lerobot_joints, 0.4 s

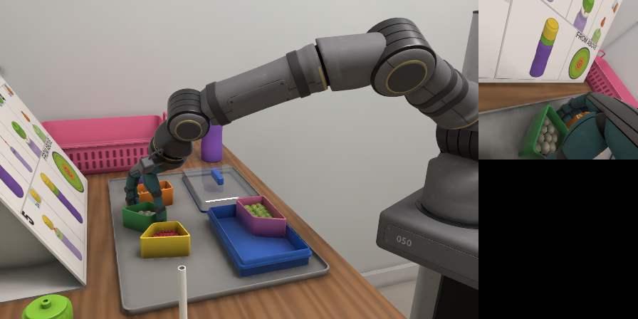R joints 9 54 -40 70 2 40 55, 511 -377 42, 0 0 -100, 9 -100 0, 68, tips 13 -1 105, 18 79 106, 3 80 105. Torso joints 489. Base. Camera 851 223 368, -65 -69 -32, -73 69 2
{"j1.pos": 9.2, "j2.pos": 54.3, "j3.pos": -39.9, "j4.pos": 69.5, "j5.pos": 2.4, "j6.pos": 40.5, "j7.pos": 54.7, "grip.pos": 84, "thumb_x.pos": 12.6, "thumb_y.pos": -0.8, "thumb_z.pos": 104.7, "index_x.pos": 17.7, "index_y.pos": 79.4, "index_z.pos": 105.7, "middle_x.pos": 3.3, "middle_y.pos": 79.8, "middle_z.pos": 105.4, "t1.pos": 488.7, "forward.pos": 0.0, "left.pos": 0.0, "turn_left.pos": 0.0}

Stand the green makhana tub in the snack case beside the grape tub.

{"j1.pos": 9.2, "j2.pos": 54.5, "j3.pos": -39.9, "j4.pos": 69.4, "j5.pos": 2.4, "j6.pos": 40.4, "j7.pos": 54.7, "grip.pos": 68, "thumb_x.pos": 12.7, "thumb_y.pos": 6.0, "thumb_z.pos": 104.7, "index_x.pos": 17.7, "index_y.pos": 74.3, "index_z.pos": 105.7, "middle_x.pos": 3.3, "middle_y.pos": 71.2, "middle_z.pos": 105.4, "t1.pos": 488.7, "forward.pos": 0.0, "left.pos": 0.0, "turn_left.pos": 0.0}
